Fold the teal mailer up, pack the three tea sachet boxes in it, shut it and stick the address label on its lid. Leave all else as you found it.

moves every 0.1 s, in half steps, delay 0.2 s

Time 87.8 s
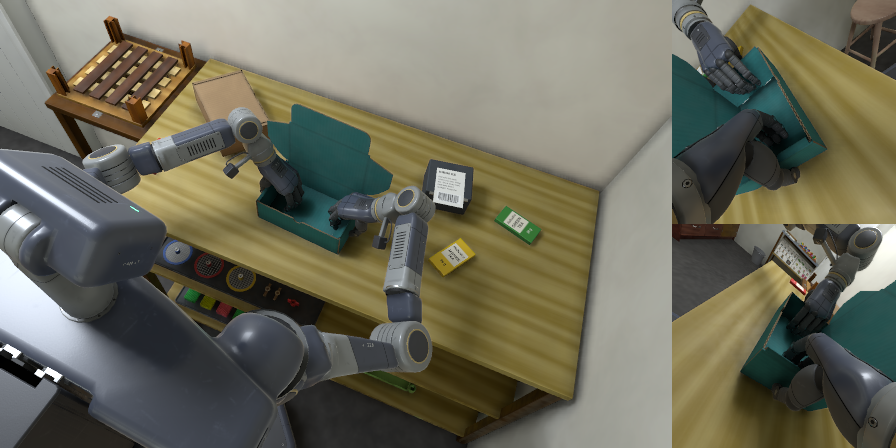C558 R523754408486599507412485544025t515528623i521568625m504569624r487567622l472568609e545717321 L479757430487599506412486544049t515485624i521421625m504421625r488420621l472418609e394710412

Rt501515496i499488497m500495499r501496499l500498500 Li500494500
R501502498500500497500t502515496i500487497m500495499 Lt499500501
R500502500498500493500t502516496m500495499r500495499e507486504
R498502499496500489500t502517495i500486496m500494499l500498500e508484506
R497502500495502488500t502519494i499486495 Li500494501
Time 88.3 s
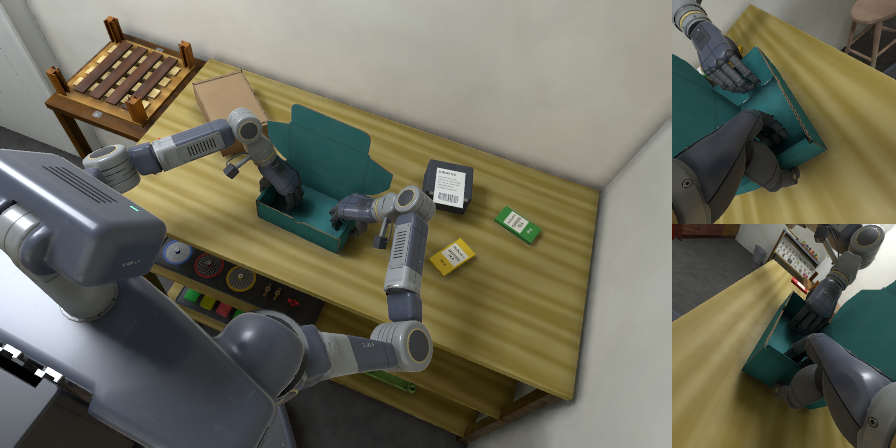C558 R524755407489599506411488544020t515531623i521565625m504566624r488566622l472565609e546716321 L479758429487599507412485544050t515486624i521421625m504421625r488420621l472418609e394710412

R497502500493502489500t502520493i499485495m500494498r500496499l500498500 Lt500499500
R497502500493500489500
R496502502495500488500t502522492i499485495m500494498r501496499l500498500
R496502502495500488500
R496502502496500489500t503524491i499485495m500494498r501496499 Lt501499500
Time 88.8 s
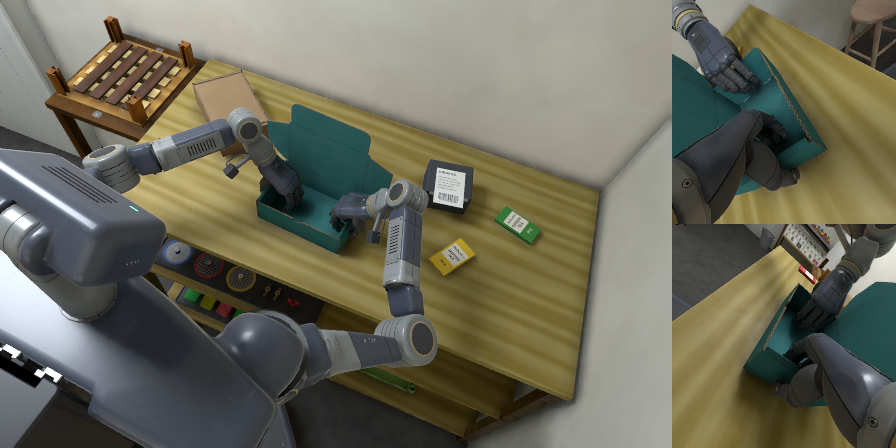C558 R524755407500600500411500545015t515533623i521562624m504563624r487563621l472563609e547713323 L479757429487599506412485544051t514486624i521421625m504420625r488420621l472418609e394710412

R496502502496500489500t503526490i500485495l500499500
R496502502493500489500
R496504502493500489500t503528488i500484494m500494498r500497499l500499500
R494504501495500491500t504529488i499483494m500494498l500498500 Lt500499500
R494502501t504530487m500494498
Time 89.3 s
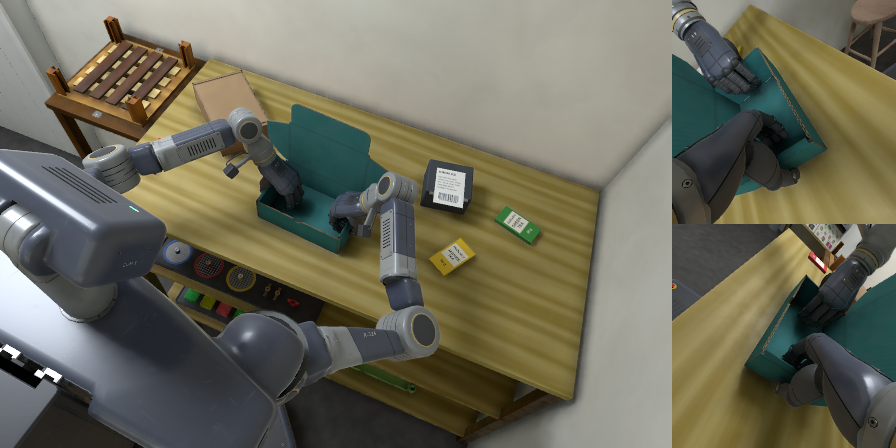C558 R524755407511599494412512545011t515534623i521560624m504561623r488560621l472561609e548710326 L479757429487599506412485544050t515486624i521421625m504420625r488420621l472418609e394710412

hold
Rt504532485i498483493m501494498r500498499 Li501493500
hold
Rt504533484i498482492 Lt500498500
R496504502498500506500t504530486i499484493r500499500
